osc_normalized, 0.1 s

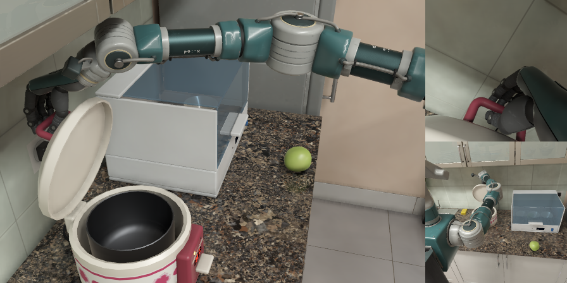R 831 -24 1258, 23 19 -96, 97 -4 22, 10, tips 15 34 125, 21 58 125, 4 58 125, -13 58 121, -27 61 109. Camera 337 584 1687, 22 -81 -54, -97 -26 0

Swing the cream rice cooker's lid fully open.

[0.021, -0.001, 0.003, 0.005, -0.011, -0.003, 0.85, 0.000, 0.000, 0.000, 0.000, 0.000, 0.000, 0.000, 0.000, 0.000, 0.000, 0.000, 0.000, 0.000, 0.000, 0.000]
